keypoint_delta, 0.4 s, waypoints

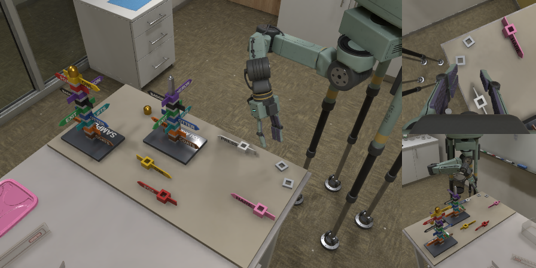R 235 921 872, 22 90 -38, -86 0 -51, 48. Base. Camera 1802, 0 72 70, 100 0 0

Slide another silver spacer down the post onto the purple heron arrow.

R542544478506498509512499500
